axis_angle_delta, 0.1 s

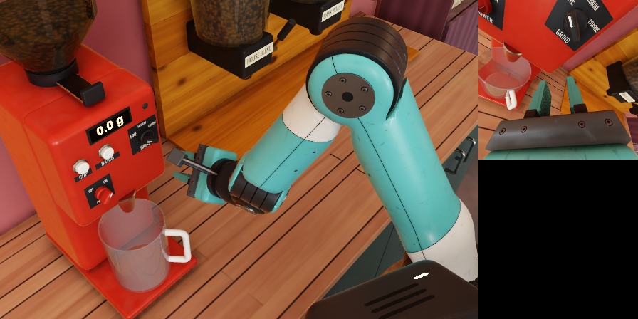R 693 -7 1231, 93 3 -37, 30 -63 71, 30. Camera 172 363 1863, 51 -50 -70, -70 -72 0

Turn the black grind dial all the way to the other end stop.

position: 0.7 1.4 2.6; rotation: -0.46 -0.88 0.11 8.9
